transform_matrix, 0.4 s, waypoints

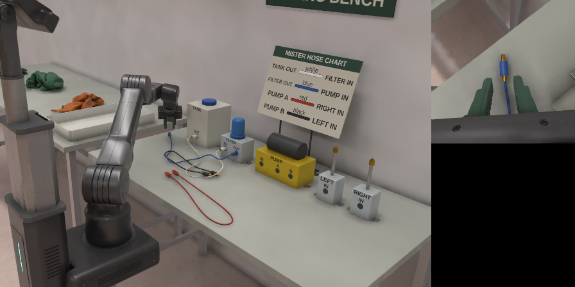R 704 544 64, 28 42 -86, 83 -55 0, 28. Base. Camera -521 -1098 774, 64 68 -36, 74 -67 3
matrix: 0.478 0.833 0.277 0.704 0.720 -0.553 0.419 0.544 0.502 -0.001 -0.865 0.064; gripper: 0.028
base: 0.000 0.000 0.000

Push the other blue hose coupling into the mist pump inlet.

matrix: 0.484 0.828 0.284 0.720 0.720 -0.561 0.409 0.566 0.498 0.006 -0.867 0.018
